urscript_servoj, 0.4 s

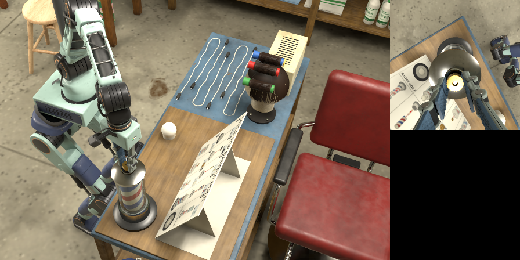R joints 25 23 -23 76 9 83 -123, 422 -339 307, 0 0 -100, -97 25 0, 27. Torso joints 304. Base. Camera 900 -1014 1446, -23 59 -77, 93 38 1
servoj([0.4303, 0.4076, -0.4066, 1.3195, 0.1574, 1.4449, -2.1443])
rq_move(205)
set_torso([0.304])
set_base([0.000, 0.000, 0.0000])

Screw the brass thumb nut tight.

servoj([0.3089, 0.4378, -0.5906, 1.3154, 0.2387, 1.4588, -1.2907])
rq_move(212)
set_base([0.000, 0.000, 0.0002])
